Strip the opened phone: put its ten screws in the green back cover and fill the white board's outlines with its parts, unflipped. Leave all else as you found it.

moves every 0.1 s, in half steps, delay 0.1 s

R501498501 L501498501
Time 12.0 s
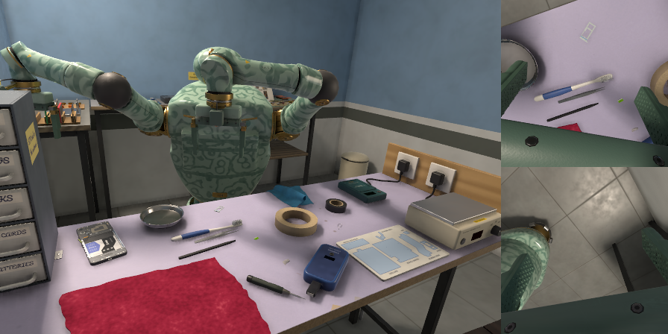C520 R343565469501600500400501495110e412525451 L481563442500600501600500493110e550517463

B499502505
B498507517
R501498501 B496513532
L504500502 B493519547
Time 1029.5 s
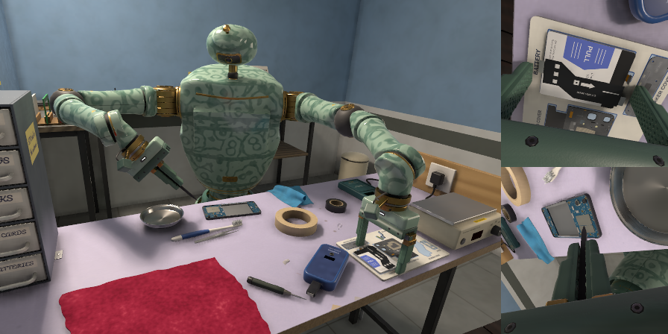C520 R456582434571570510431572491005e365539478 L576604393500600500454500589100e574539465

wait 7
L500498503500500500497
hold
L500498500500500500497
L500498500
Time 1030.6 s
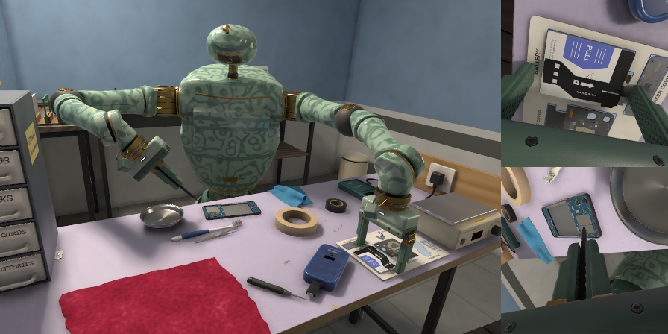C520 R456582434571570510431572491005e365539478 L576604393500600500454500589097e575539465

L499498501500500500497
hold
L501498501500500500497
hold
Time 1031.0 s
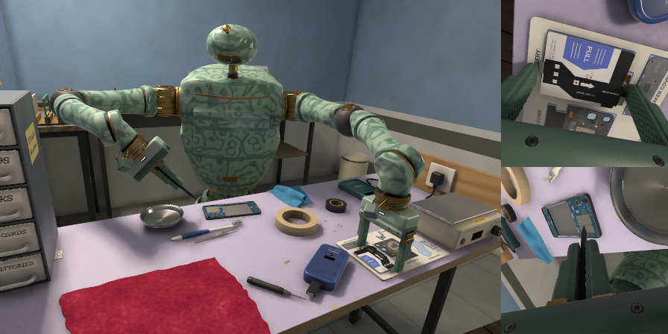C520 R456582434571570510431572491005e365539478 L576604393500600500454500589091e574539465

hold
hold
hold
L499498501500502500496
L499498501500502500509
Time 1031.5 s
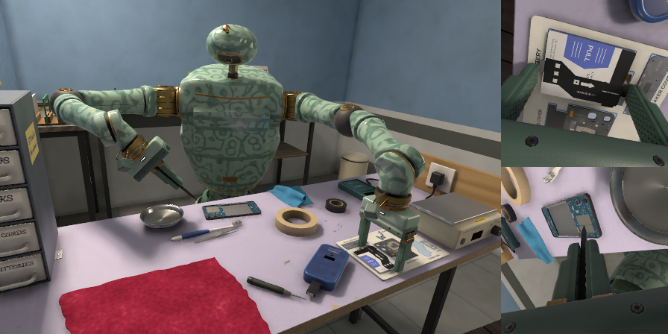C520 R456582434571570510431572491005e365539478 L577604393500600500454500589089e574539465

hold
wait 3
L512478508
L525460515
L543460526
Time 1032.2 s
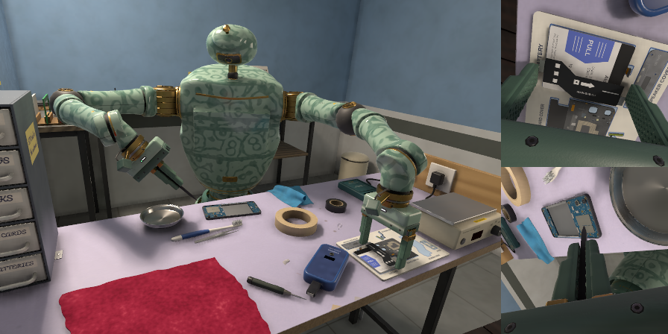C520 R456582434571570510431572491005e365539478 L578601394500600500454500589089e576538465

L557474532
L566488537
L569498540500502500500
L569502540
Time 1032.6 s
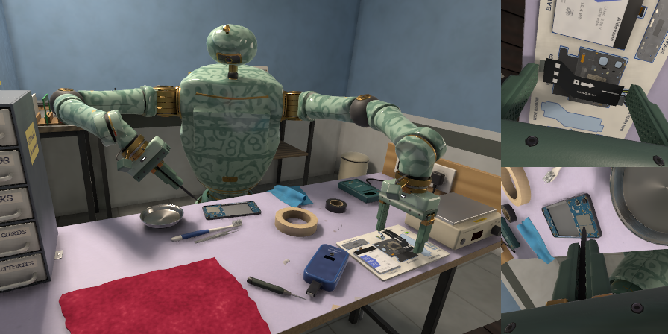C520 R456582434571570510431572491005e365539478 L591596400500600500454500589089e587532472

L566502537500502500500
L554502529
L539500522501502499500
L521500514
